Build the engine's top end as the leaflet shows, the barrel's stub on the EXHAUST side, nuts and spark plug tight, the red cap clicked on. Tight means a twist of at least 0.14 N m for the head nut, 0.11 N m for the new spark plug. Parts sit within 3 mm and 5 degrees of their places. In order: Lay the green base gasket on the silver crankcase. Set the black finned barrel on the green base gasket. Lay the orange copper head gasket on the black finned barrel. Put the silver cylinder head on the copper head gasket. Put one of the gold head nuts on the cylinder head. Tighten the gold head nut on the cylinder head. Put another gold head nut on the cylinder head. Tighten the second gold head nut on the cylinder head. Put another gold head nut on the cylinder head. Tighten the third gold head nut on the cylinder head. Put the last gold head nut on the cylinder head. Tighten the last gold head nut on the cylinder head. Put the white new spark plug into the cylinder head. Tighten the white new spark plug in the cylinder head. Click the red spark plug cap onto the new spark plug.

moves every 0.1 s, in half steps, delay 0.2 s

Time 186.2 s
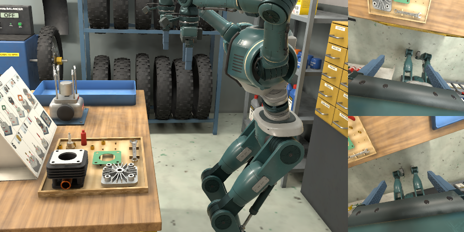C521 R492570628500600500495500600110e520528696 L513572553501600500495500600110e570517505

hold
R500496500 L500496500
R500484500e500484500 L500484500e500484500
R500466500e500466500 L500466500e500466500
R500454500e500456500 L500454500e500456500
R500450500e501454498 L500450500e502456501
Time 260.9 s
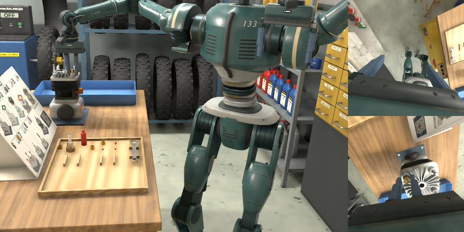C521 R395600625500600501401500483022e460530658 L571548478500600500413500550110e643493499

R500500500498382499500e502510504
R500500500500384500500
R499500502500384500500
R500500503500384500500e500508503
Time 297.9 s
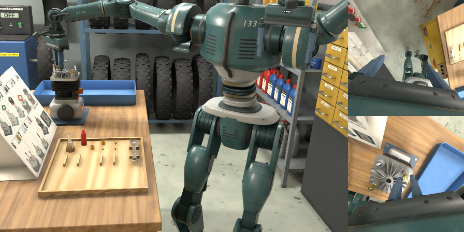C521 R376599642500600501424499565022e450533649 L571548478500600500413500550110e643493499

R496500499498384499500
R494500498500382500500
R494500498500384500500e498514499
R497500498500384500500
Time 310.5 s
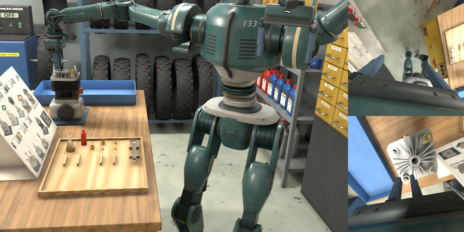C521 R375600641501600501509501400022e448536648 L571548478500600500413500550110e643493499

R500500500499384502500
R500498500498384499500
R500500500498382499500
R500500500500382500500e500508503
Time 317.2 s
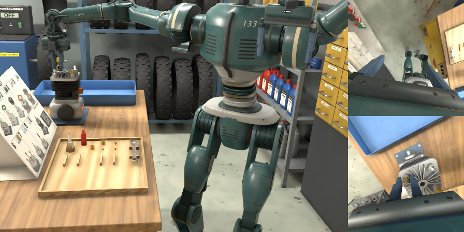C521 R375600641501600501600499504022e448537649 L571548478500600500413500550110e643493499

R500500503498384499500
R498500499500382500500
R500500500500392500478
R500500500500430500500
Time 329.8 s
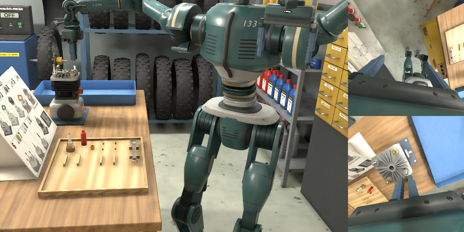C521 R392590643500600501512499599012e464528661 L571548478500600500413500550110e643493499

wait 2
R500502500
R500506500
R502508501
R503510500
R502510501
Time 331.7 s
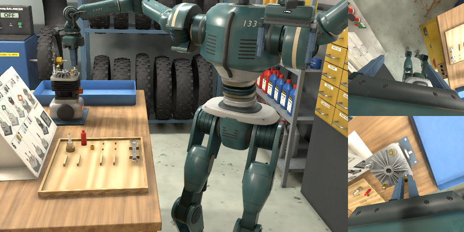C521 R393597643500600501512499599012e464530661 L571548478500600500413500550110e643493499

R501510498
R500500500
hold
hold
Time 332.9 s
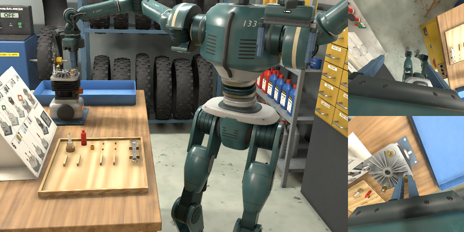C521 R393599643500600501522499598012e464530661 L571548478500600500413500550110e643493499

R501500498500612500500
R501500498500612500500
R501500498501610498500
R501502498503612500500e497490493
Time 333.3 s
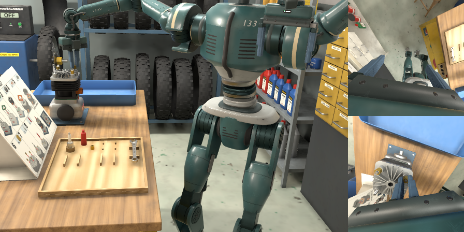C521 R392599643500600501585499552012e463527660 L571548478500600500413500550110e643493499

R501502498503612500500
R501502498500612500500
R501502498500610500500
R501502498501612498500
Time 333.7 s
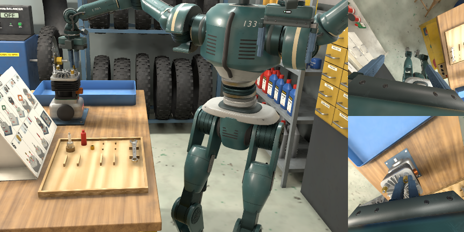C521 R392599643500600501596500471012e463524658 L571548478500600500413500550110e643493499

R503502500501612498500e496488492
R503502500500612500500
R503502500501612498500
R503502500501612498500
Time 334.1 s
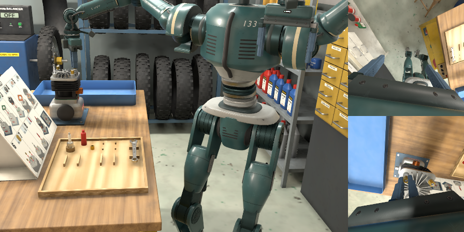C521 R392599643500600501543501410012e462520656 L571548478500600500413500550110e643493499

R503502500503612500500
R503502500503610500500e495484487
R503502500501610498500
R503502500501612498500
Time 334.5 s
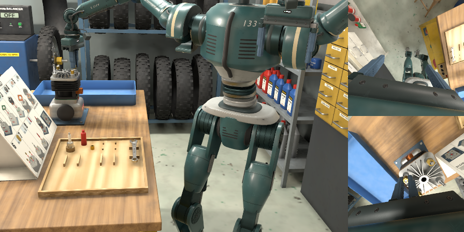C521 R392599643500600501462501408012e461516653 L571548478500600500413500550110e643493499

R504504501501612498500
R503504502501612498500
R503504502501612498500
R503504502501612498500e492482477
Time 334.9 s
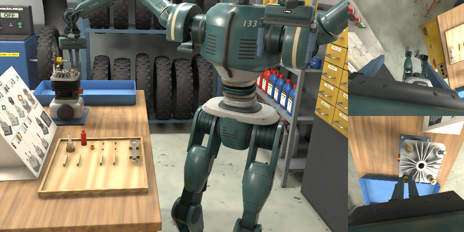C521 R392599643500600501406500466012e460512650 L571548478500600500413500550110e643493499

R503504502501612498500
R503504502501610498510
hold
R500500500501494498500
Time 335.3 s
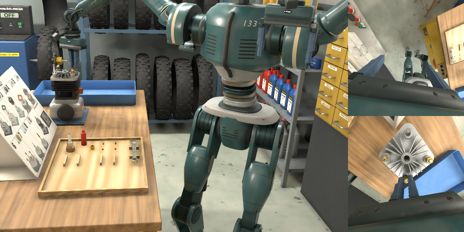C521 R392599643500600500412499547012e458508644 L571548478500600500413500550110e643493499

R500498500500436500500
R500500500500402500500e511520530
R500500500500386500500
R498500499498384499500
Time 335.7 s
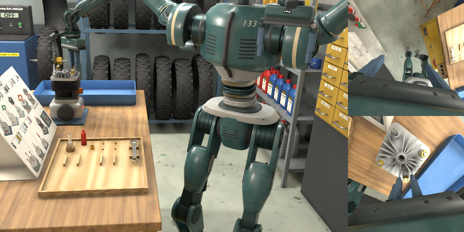C521 R393599643500600501415500552022e457507643 L571548478500600500413500550110e643493499

R498500499498384499500
R498500499500382500500
R500500500499382502500
R500500500498382499500e508526523
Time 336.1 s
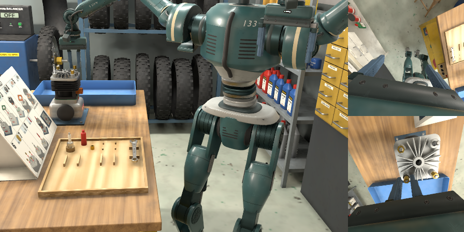C521 R393599643501600501405501470022e459512649 L571548478500600501413500550110e643493499

R500500500498384499500
R498500499500384500500
R501500498500384500500
R501500498498382499500
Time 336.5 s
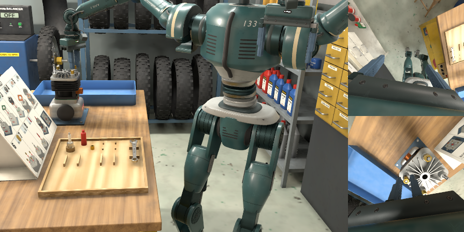C521 R392599643501600501453501412022e461517654 L571548478500600501413500550110e643493499

R500500500498382499500
R498500499497384500500e505520513
R500500500497384500500
R500500500500384500500
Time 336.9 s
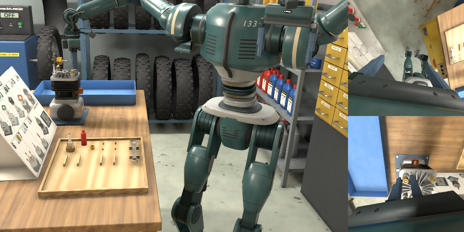C521 R393599643501600501547501412022e462520656 L571548478500600500413500550110e643493499

R500500500500382500500e503520510
R500500500498382499500
R500498500498384499500
R500498500500384500500
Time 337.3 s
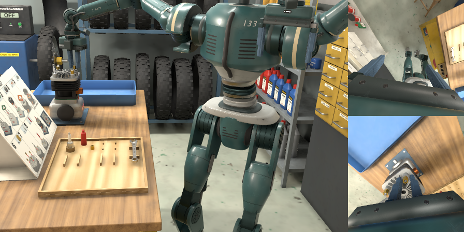C521 R393599643500600501598500480022e463525659 L571548478500600501413500550110e643493499

R500500500500384500500
R500500500498384499500e500520507
R500500500498384499500
R500500500498384499478
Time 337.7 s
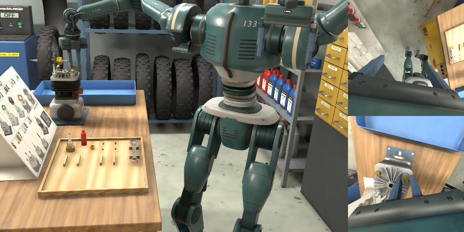C521 R393599643500600502579499562022e463527660 L571548478500600500413500550110e643493499

R500500500500416500500
R498500499500462500500
R498500499500490500500
hold
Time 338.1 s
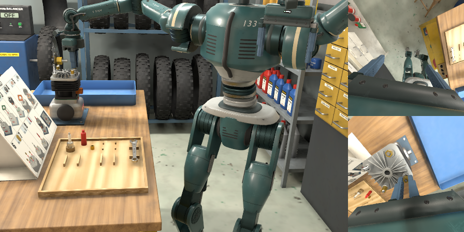C521 R393599643501600501517499599014e463530661 L571548478500600500413500550110e643493499

hold
R498500499500548500500
R498502499500594500500
R498502499502612501500e501494498
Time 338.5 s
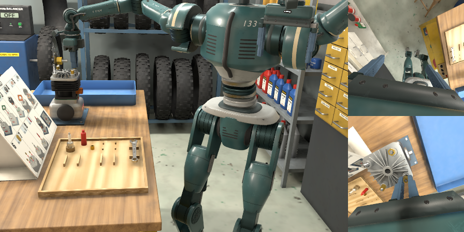C521 R393599643501600501508499600012e463530661 L571548478500600500413500550110e643493499

R500502500502612501500
R500502500502612501500
R500502500502612501500
R500502500502612501500
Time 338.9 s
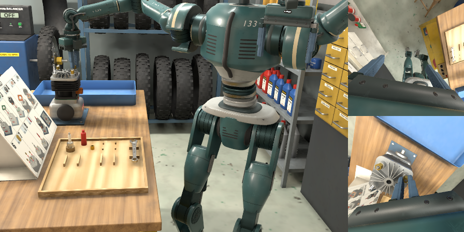C521 R393599643501600501567499574012e463528660 L571548478500600500413500550110e643493499

R500502500501612498500e499490494
R502502501501614498500
R502502501503612500500
R502502501503612500500
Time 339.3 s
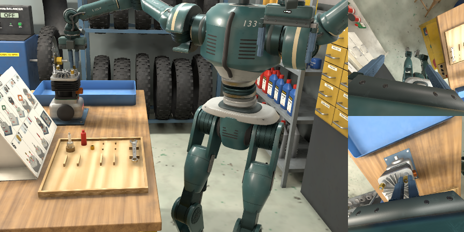C521 R392599643500600501599500489012e463525659 L571548478500600500413500550110e643493499

R503502500501612498500
R503502500500612500500e497488493
R503502500501614498500
R504504501501612498500
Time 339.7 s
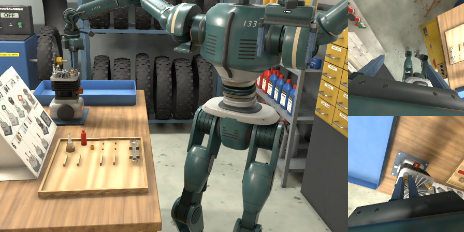C521 R392599643500600501566501425012e462521657 L571548478500600500413500550110e643493499

R504504501501612498500
R504504501501614498500
R504504501501612498500e495484487
R504504501501612498500
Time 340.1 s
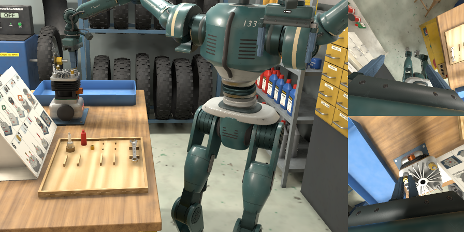C521 R392599643500600501478501403012e461517654 L571548478500600500413500550110e643493499

R504504501501612498500
R504504501501612498500
R504504501501612498500e491482479
R504504501501612498500
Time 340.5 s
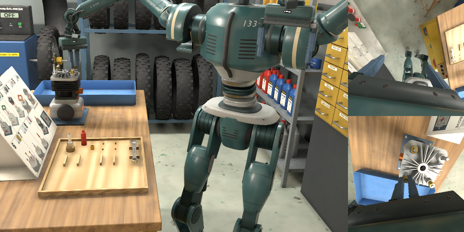C521 R392599643499600501412500452012e460513651 L571548478500600500413500550110e643493499

R504504501501614498500
R504504501502614497500e487484474
R503504500501600498510
R502504501501542498500
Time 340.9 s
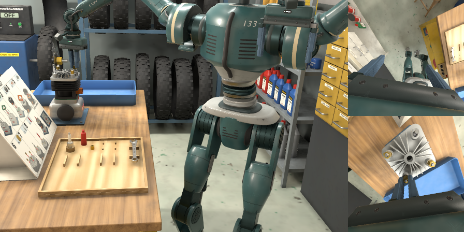C521 R392599643499600501403499523012e458508646 L571548478500600500413500550110e643493499

R502504501500476497500
R500500500498424499500
R500500500500396500500
R500500500500384500500
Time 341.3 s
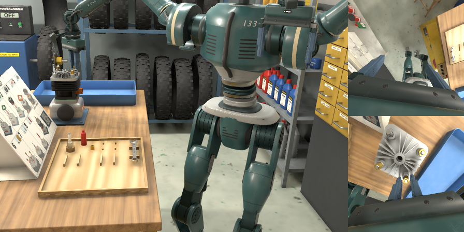C521 R393599643500600501422500562022e457507644 L571548478500600500413500550110e643493499

R500500500498384499500
R498500499498384499500e510526527
R500500500500382500500
R500500500499384502500
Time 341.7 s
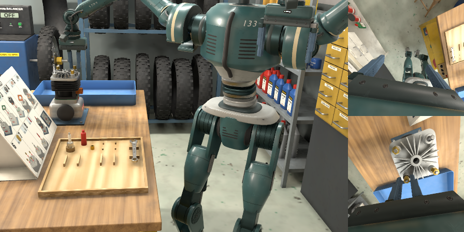C521 R393599643501600501401501485022e459511649 L571548478500600501413500550110e643493499

R500498500497384500500
R501500498498384499500
R498500499500382500500
R498500499500382500500e506524516
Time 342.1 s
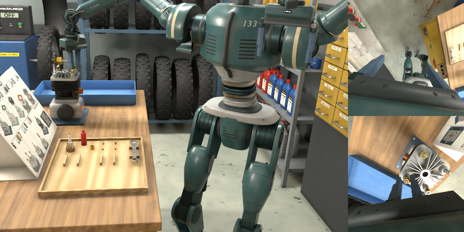C521 R393599643500600501448501415022e461516653 L571548478500600501413500550110e643493499

R500500500500384500500
R500500500498384499500
R500500500498384499500
R500500500497384500500
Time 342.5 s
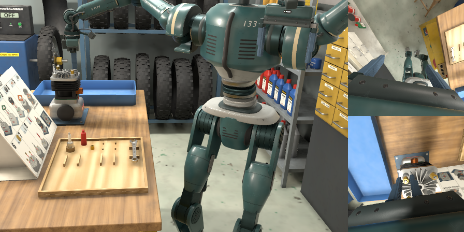C521 R393599643500600501533501405022e462521656 L571548478500600501413500550110e643493499

R500500500500382500500
R500500500500384500500e503518510
R498500499498384499500
R500500500498384499500
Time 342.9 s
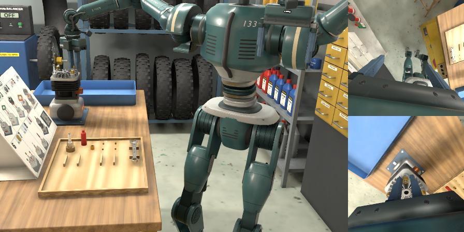C521 R393599643500600501594500465022e462524658 L571548478500600500413500550110e643493499

R500500500500384500500
R500498500500382500500e504516508
R500498500498382499500
R500500500498382499500
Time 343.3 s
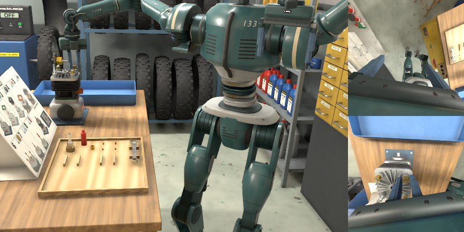C521 R393599643500600501587499548022e463527660 L571548478500600500413500550110e643493499

R500502500500392500478
R500500500500430500500
R500500500500472500500
hold
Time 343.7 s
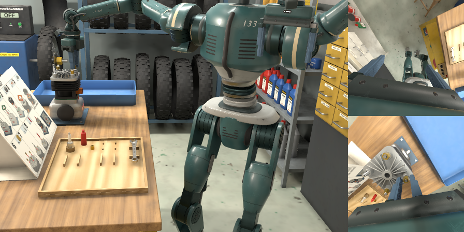C521 R393599643500600501520499598020e463530661 L571548478500600500413500550110e643493499

hold
hold
hold
R500500497500546500500e500502500
R500500497500594500500
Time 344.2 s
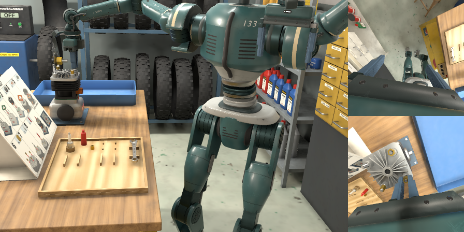C521 R393599643500600502508498600012e463530661 L571548478500600500413500550110e643493499

R498500499500610500500
R500500500500612500500
R500500500502612501500e500490497
R500500500502612501500
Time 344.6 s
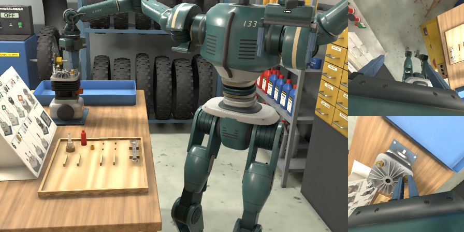C521 R393599643501600501567499574012e463529660 L571548478500600500413500550110e643493499

R500500500500612500500
R500502500500612500500
R502502501503612500500e497488493
R502502501501612498500
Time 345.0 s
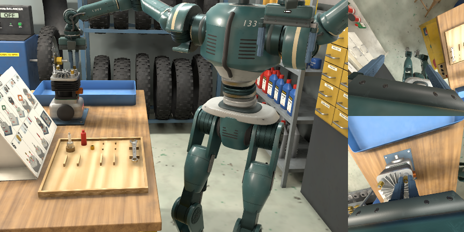C521 R392599643500600501600500499012e463526659 L571548478500600500413500550110e643493499

R503502500501612498500
R503502500501614498500
R503502500501612498500e499486492
R503502500503612500500
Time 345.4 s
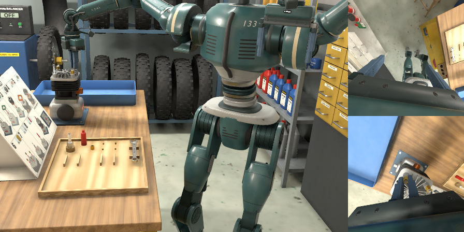C521 R392599643500600501566501425012e462523658 L571548478500600500413500550110e643493499

R503502500501612498500
R504502501501612498500
R504502501501612498500e496482488
R504502501501612498500
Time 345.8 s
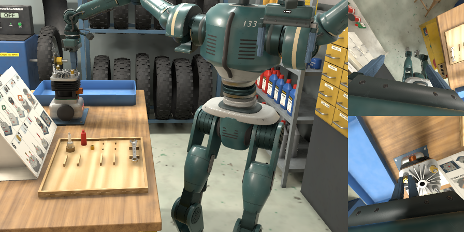C521 R392599643500600501498501400012e461519655 L571548478500600500413500550110e643493499

R504502501501612498500
R503502500501614498500e493482483
R503504500501612498500
R504504501501612498500
